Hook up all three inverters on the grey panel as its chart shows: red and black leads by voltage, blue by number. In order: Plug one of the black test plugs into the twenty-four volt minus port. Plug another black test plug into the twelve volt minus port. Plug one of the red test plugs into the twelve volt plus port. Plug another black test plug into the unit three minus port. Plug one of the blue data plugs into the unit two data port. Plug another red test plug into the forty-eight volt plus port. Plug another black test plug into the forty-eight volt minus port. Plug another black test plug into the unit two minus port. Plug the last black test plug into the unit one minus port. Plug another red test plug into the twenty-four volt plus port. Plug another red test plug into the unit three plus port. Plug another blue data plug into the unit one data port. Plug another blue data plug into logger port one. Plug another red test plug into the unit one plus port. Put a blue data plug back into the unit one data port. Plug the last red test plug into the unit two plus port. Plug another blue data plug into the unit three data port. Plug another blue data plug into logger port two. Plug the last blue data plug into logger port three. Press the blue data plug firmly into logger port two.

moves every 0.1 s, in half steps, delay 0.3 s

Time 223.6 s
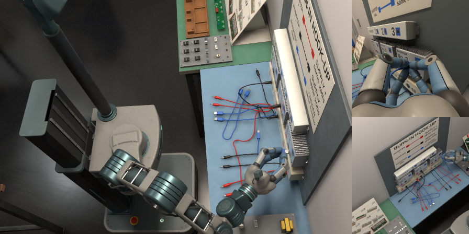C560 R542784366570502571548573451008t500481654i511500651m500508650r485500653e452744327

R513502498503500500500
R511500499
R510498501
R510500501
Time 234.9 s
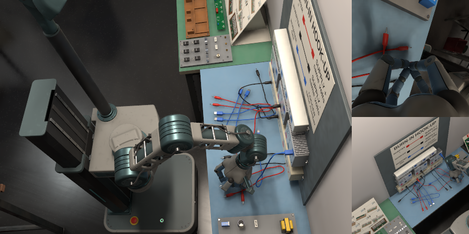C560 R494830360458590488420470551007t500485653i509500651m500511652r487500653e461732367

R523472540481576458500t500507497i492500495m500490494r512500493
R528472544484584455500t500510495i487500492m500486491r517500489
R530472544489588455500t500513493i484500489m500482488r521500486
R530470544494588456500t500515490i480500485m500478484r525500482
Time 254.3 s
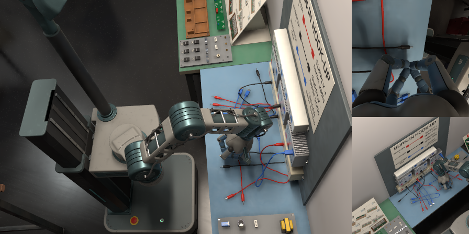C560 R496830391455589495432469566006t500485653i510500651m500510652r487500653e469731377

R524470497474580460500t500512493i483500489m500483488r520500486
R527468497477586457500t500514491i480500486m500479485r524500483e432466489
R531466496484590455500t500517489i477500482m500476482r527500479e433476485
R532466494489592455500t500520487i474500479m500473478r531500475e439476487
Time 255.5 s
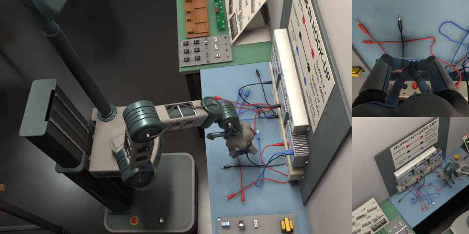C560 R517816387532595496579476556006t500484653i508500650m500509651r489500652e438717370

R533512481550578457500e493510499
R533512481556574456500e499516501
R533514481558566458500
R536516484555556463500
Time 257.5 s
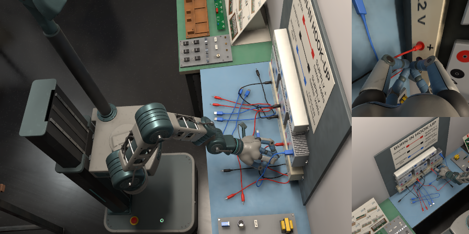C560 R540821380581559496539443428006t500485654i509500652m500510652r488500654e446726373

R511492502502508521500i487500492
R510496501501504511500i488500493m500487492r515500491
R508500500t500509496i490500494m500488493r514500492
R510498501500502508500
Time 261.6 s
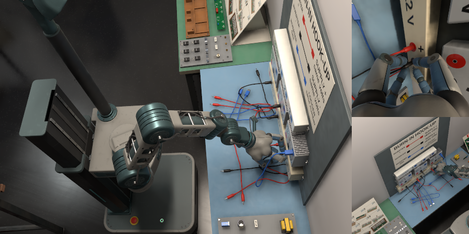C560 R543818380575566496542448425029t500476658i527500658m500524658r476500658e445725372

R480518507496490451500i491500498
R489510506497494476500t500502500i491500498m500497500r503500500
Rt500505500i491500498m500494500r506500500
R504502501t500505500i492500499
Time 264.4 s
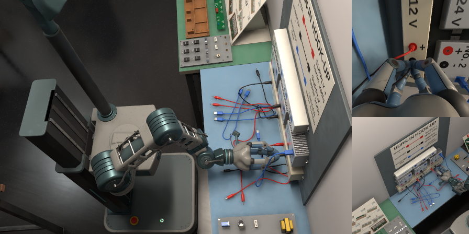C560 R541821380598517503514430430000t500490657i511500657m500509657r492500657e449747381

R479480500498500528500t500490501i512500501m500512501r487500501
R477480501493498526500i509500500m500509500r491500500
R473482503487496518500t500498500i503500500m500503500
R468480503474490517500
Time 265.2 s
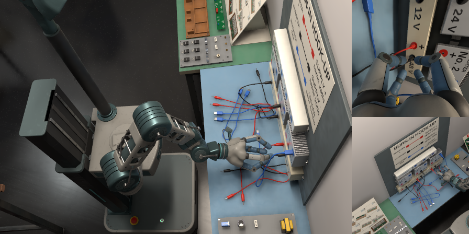C560 R531815381592540503535424445034t500474657i526500658m500526657r473500657e441725376

R461502519430446544500e451474471
R465508517431438546500
R463510517434432546500
R462510514441428547500
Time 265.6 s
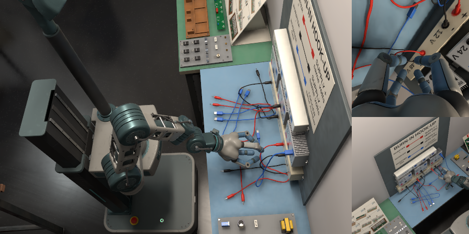C560 R521814384576565503565424499034t500474657i527500658m500526657r474500658e428717369

R462510512448424545500
R462512509454420545500
R464516507461416546500
R468516506468414547500
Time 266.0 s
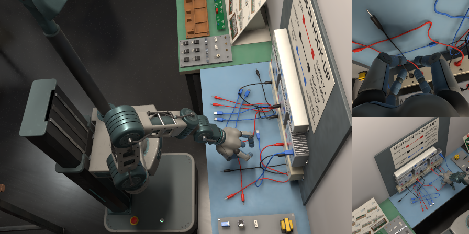C560 R513817387554584502570454554034t500474657i527500658m500526657r474500658e427715367

R470518503475412548500
R472518501482410546500
R473518500491408546500
R474516498499408545500
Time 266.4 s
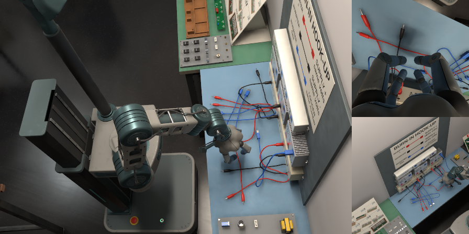C560 R504821388518598502524494597034t500474657i527500658m500526657r474500658e435716368

R479516497506412546500
R483514498510422542500
R486514498513434536500
R489510498512452525500
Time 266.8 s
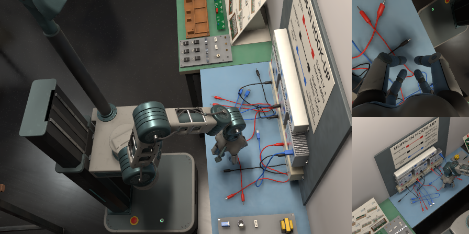C560 R498823388489599501468496595034t500474657i527500658m500526657r474500658e446719370

R494506497509470517500
R499502499506486508500
hold
hold
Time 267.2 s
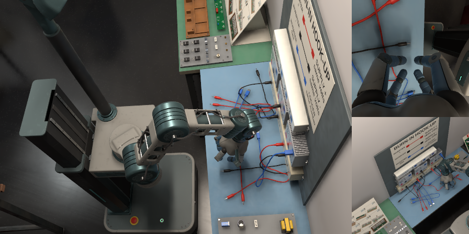C560 R495826387465594499433476571034t500474657i527500658m500526657r474500658e459725373

hold
hold
R500516479499498507500
R501530457499498513500
R502544445498498517500
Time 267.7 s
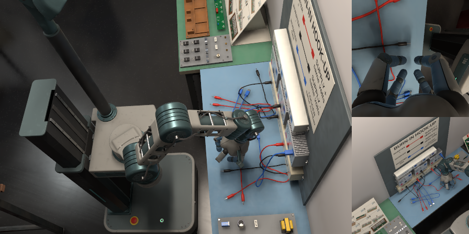C560 R495826388464593500432474569034t500474657i527500658m500526657r474500658e460725373

R503548446498498514500e539544484
R503546464498498509500
R501536484
R499520499
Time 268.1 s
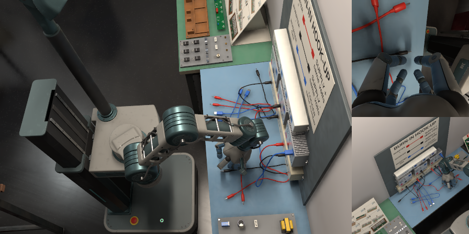C560 R495832379455590499434468568034t500474657i527500658m500526657r474500658e468732370

R499512501t500500501i499500500m500499500r499500500
Rt500507497i484500493m500484493r513500494
Rt500517492i469500483m500470484r528500485
R496508502500500503500t500522487i462500475m500463475r536500476
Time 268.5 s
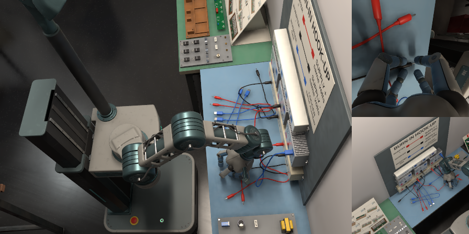C560 R495837376454589498434468568031t500476656i527500658m500526657r477500656e470735369

Rt500515492i478500486m500478486r524500485
Rt500509496i490500494m500489494r516500491
Rt500504499i495500498m500495498r510500495
Rt500512494i485500490m500484490r521500486
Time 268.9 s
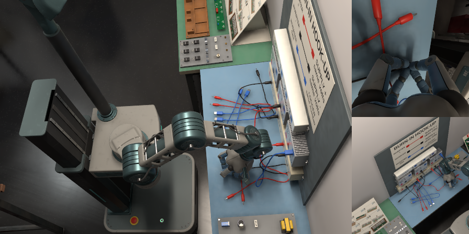C560 R495839376453588498435467568006t500485652i508500650m500509650r488500652e470735370

R500504500t500520488i474500480m500473480r531500476
Rt500521486i473500478m500472478r532500474
Ri473500478m500472478r532500474
R500504500t500520488
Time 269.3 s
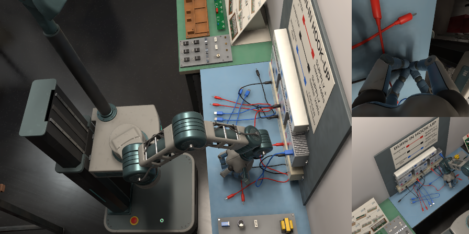C560 R495839376453588498435467568006t500485653i509500650m500510651r488500653e471735370

Ri474500479
hold
R497500500
R497496500
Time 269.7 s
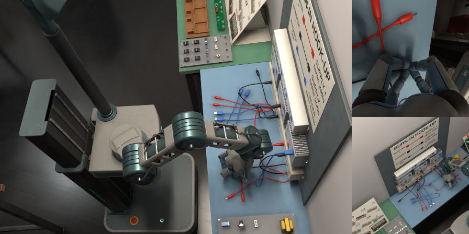C560 R495839376453588498435467568005t500486652i508500650m500509650r488500653e471735370

R500492500
R500482500t500516491i479500485m500478484r527500480
R500470500t500511495i486500491m500485491r520500487
R500464500t500506498i493500496m500492496r513500493
R500466500t500505498i494500496m500493496r512500493
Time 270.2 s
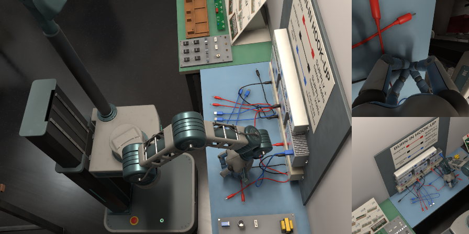C560 R495838376453588498435467568005t500486652i508500650m500509651r488500653e470734369

R500476500
hold
hold
hold
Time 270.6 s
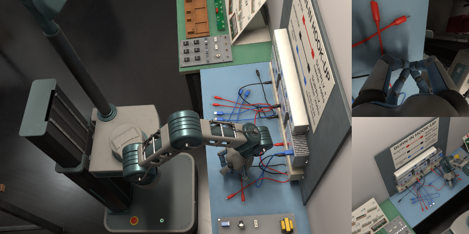C560 R495831376453588498435467568006t500485653i509500651m500510652r487500653e467731369

R502494504494510495500
R505486507485524489500
R508474510475544480500t500507496i490500494m500490494r515500491
R512468511467560470500t500510495i486500492m500485491r519500488
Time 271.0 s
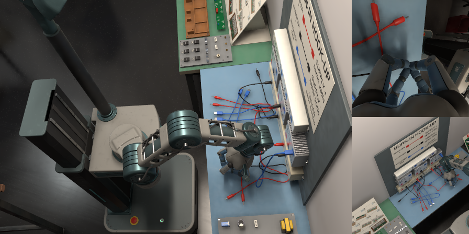C560 R495830376453588498435468569007t500485653i509500651m500511652r487500653e466731369

R515462513466572463500t500513492i482500488m500481487r523500484
R519460515467580459500t500516491i479500485m500478484r526500481
R522458515471584457500t500518488i476500481m500475480r530500477
R523458513475584456500t500521486i473500477m500472477r533500473
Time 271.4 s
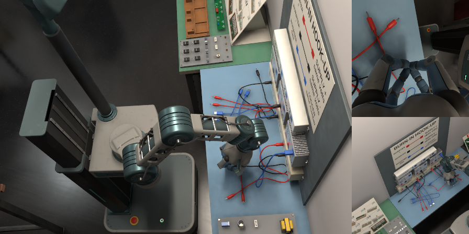C560 R497825378467594494460492591006t500485653i509500651m500510652r488500653e457724371

R526460510482586454500
R530460509488586454500i474500478
R534462507495586452500
R540464507499584450500
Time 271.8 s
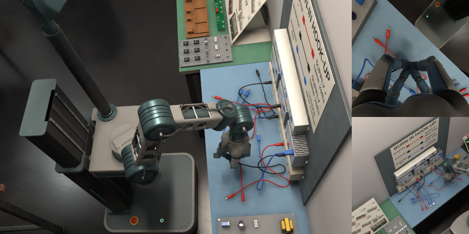C560 R503816380493599487521514597005t500485653i507500650m500510651r488500653e445717373

R547466505503584449500e477500501
R552468502510584447500
R550468499516582444500
R551468498521578444500
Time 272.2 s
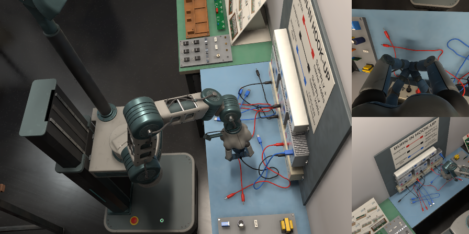C560 R511808381517597481576499565005t500485653i507500650m500510651r488500653e439716373

R550466499526574442500
R547466496530572443500
R547472496532564448500
R549480496530554452500
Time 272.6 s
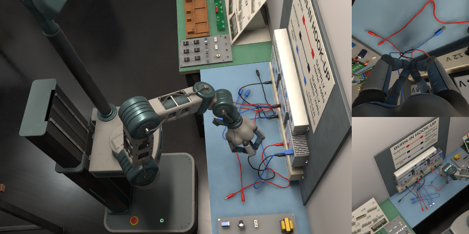C560 R523802381541588475591460511005t500485653i507500650m500510651r488500653e436715374

R549492496525542461500
R547500499520530469500
R537506498513518480500
R525504499508510488500
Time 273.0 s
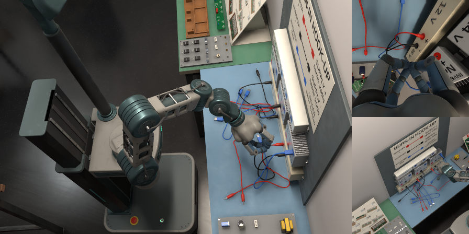C560 R533796380559575470565434463005t500485653i507500650m500510651r488500653e439716376

R511502499505504494500
Rt500516490i479500484m500478483r527500479
Rt500513493i485500489m500483488r522500485
hold
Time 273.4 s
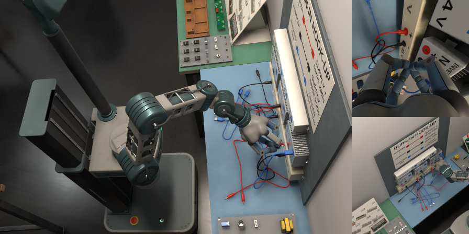C560 R540796380565570469551430450005t500485653i507500650m500510651r488500653e442718378

Ri484500489
Rt500508496i490500494m500489493r515500490
Rt500505498i494500497m500492496r512500493
hold
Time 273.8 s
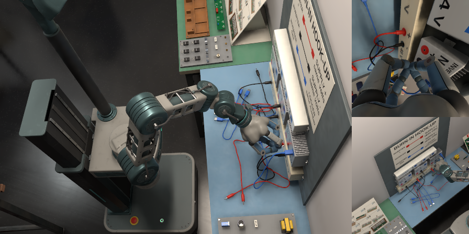C560 R540796380565570469551430449006t500485653i508500651m500510651r488500653e442718378

hold
hold
hold
hold
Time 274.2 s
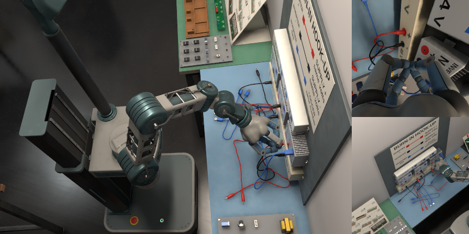C560 R540796380565570469551430449007t500485654i509500651m500511652r488500654e442718378

hold
R506498500499510501500
R513496498499520501500
R516498501499518501500t500508496i491500494m500489493r514500491
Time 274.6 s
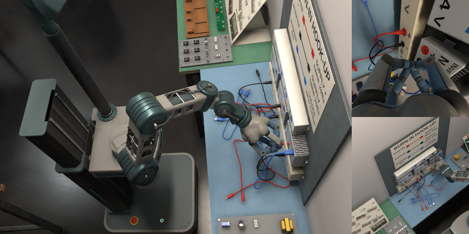C560 R540796380565570469551430449007t500484654i509500652m500511652r488500654e442718378

R511498499500510500500t500506497i493500496m500491495r512500493
R508498500500504500500
R508498500
R507498501500502506500
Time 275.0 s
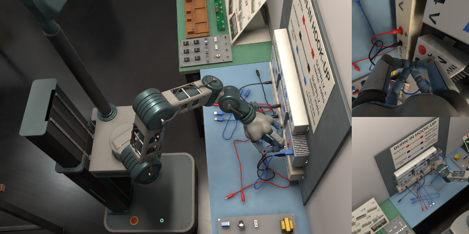C560 R543796380561570462546431445007t500484654i509500651m500511652r488500654e447719382

R504496501502504513500
R506494503502506515500t500510495i489500493m500487492r516500490
R507494504502506513500t500512493i485500489m500483488r520500486
R506492505502504507500t500515491i481500486m500479485r524500482
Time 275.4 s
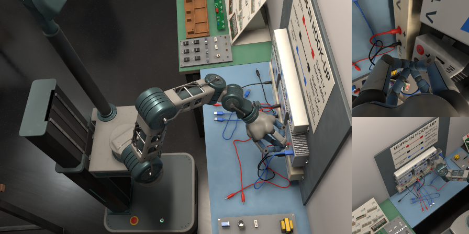C560 R544795380557573462548433443008t500484654i509500652m500511652r488500654e449720383

R505490507t500518489i478500483m500476482r528500479
R506492505t500521486i475500479m500473478r531500474
R509496502i474500478m500471477r533500473
Rt500522485
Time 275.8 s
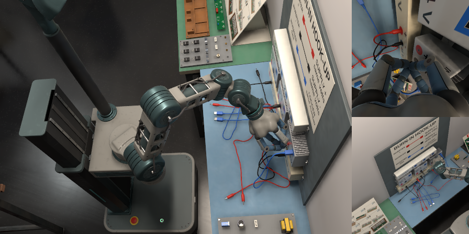C560 R544794380551577461550437441007t500484654i507500651m500510652r488500653e452720384

hold
R509500502500500497500
R509500505500498494500
R509500505500498492500
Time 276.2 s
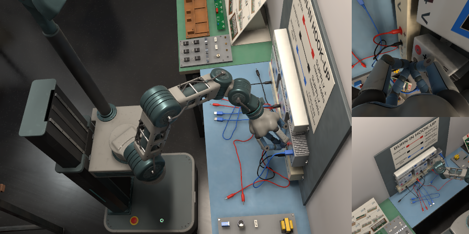C560 R544794380551577461550437442007t500484654i507500650m500510651r488500653e452720384

R509498505500496492500
R507498504500496492500
R506498505500496492500
hold
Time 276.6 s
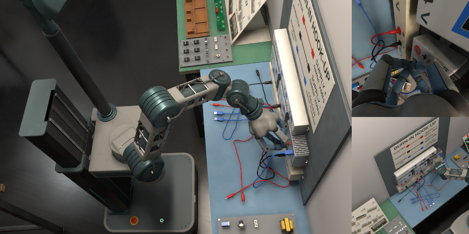C560 R545794380555574461548434443007t500484654i506500650m500510651r488500653e450720384

R507498504501498496500
hold
R507496504
hold
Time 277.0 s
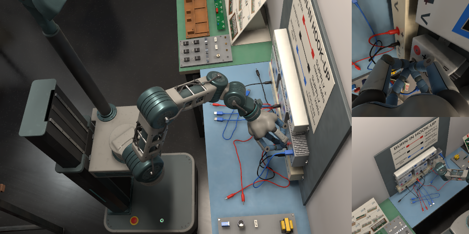C560 R545794380558572462547432444007t500484654i507500650m500510651r488500653e449720383

R502496504
R489498503
R483500501500496497500
R480506498500490497500
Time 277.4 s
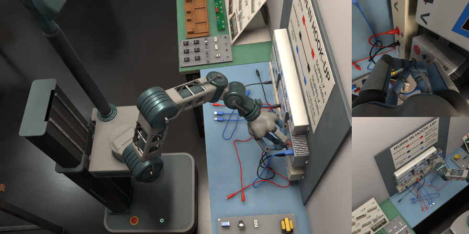C560 R545794380558572462547432443007t500484654i507500650m500510651r489500653e449720383

R486508498498486496500
R488512495498484496500t500518489i480500484m500477483r526500480
R490510496500486497500t500513493i487500491m500484490r519500487
Rt500507496i494500496m500491495r511500492
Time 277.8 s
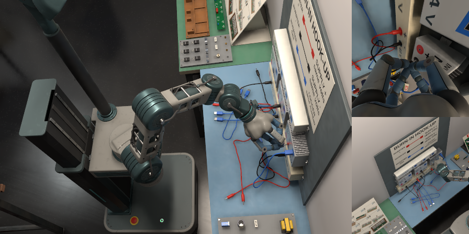C560 R542795380562570465548431447007t500484654i507500650m500510651r489500653e445718380

Ri495500496m500492495r511500493
Rt500507497i494500496
hold
hold
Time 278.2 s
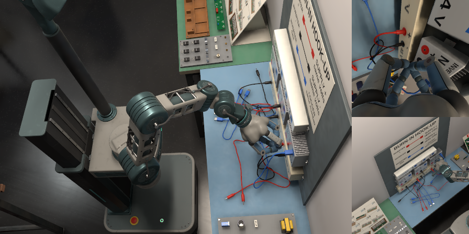C560 R540796380565569469551430450008t500484654i508500651m500511652r489500653e442718378

R506496500503514497500
R510492498503526494500
R513496501501524496500t500508495i491500494m500489493r513500491
R511498502500514497500t500507496i494500496m500491495r511500493
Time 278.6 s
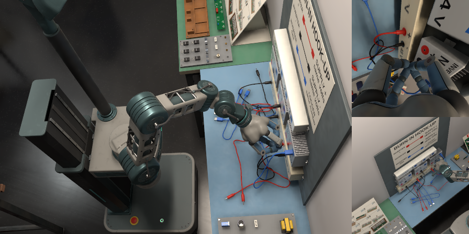C560 R541796380564569467548430447008t500484654i508500651m500511652r489500653e443718379

R508500500499508499500
R507498501t500507497
R506498503500502503500
R504498501502502507500
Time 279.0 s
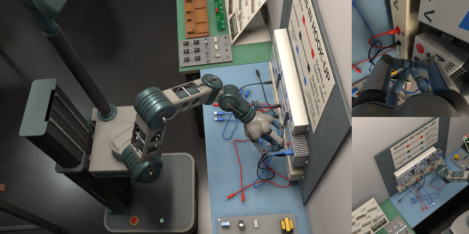C560 R543795380561568460540429442008t500484654i508500651m500511652r489500653e448719383

R504498501502502507500t500508496i491500495m500489494r513500492
R504496501502502507500t500511493i487500491m500485490r518500488
R504492504502502504500t500514492i483500489m500481487r522500485
R505492507t500517490i480500485m500477484r525500481
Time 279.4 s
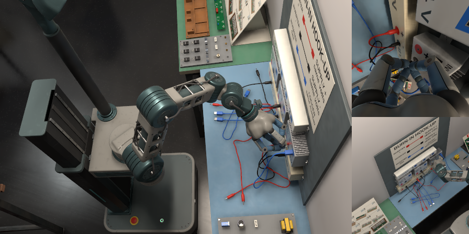C560 R544795380558571459542431441008t500484654i508500651m500511652r489500653e449720384

R506494505500500500500t500520488i477500482m500474480r529500477
R506496503t500522485i474500478m500471476r532500473
R506498500
R506500503i475500479
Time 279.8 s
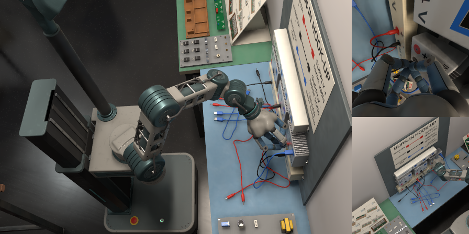C560 R544794380556572459543433440007t500484654i507500650m500510652r489500653e450720385

Rm500471477r531500474
R507500504
R507498504
R509498502
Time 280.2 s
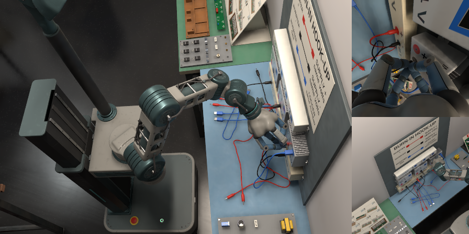C560 R544794380555572459543433440007t500484654i506500650m500510651r490500653e451720385

R509498502498498496500
R507498504498498493500e496508499
hold
hold
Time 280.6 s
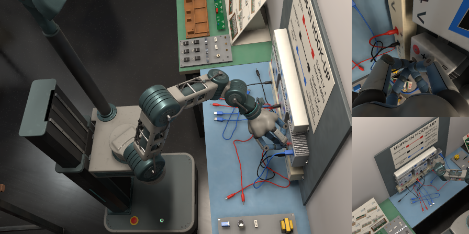C560 R544794380557571459543432440007t500484654i506500650m500510651r490500653e451720385

hold
R494498503
R485500502501496499500
R480504501500490500500
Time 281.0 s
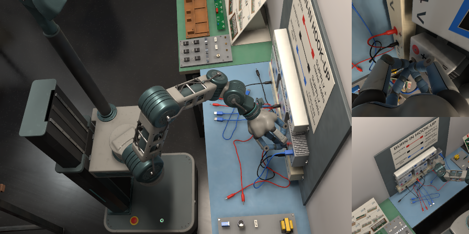C560 R545794380558570459542431441007t500484654i506500650m500510651r490500653e450721385

R482508499499482499500
R488512495499478499500t500521487i478500482m500473479r528500477
R490512493500478500500t500516491i484500488m500480486r522500484
R491506495500484500500t500511494i491500494m500487492r515500490
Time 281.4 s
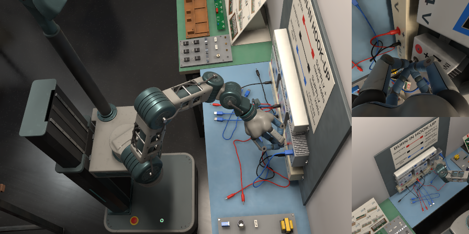C560 R542795381561570462545430444008t500484654i506500650m500510651r490500652e446719382

Rt500507497i496500498m500492496r510500494
R500500500
Ri495500497m500491495
hold
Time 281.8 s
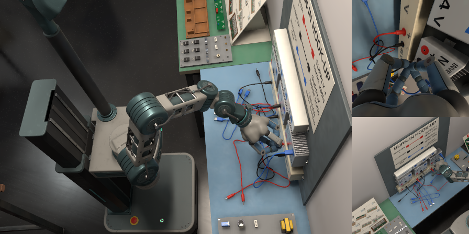C560 R540796380565569469550430450008t500484654i507500650m500511652r489500653e442718378

hold
hold
hold
hold
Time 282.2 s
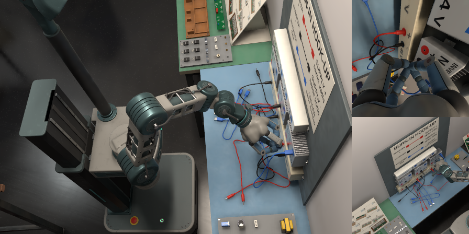C560 R540796380565569469551430449009t500484654i508500651m500512652r489500653e442718378

hold
hold
hold
R500498500500502500500
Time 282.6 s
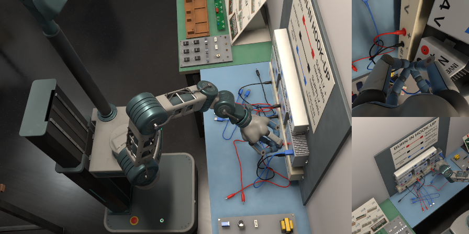C560 R540796380565569469551430449008t500484654i508500651m500512652r489500653e442718378

R504494498500514497500
R508492500500524494500
R511494502500522494500t500508496i492500495m500488493r513500492
R510498501498514496500t500511494i488500492m500484490r517500488
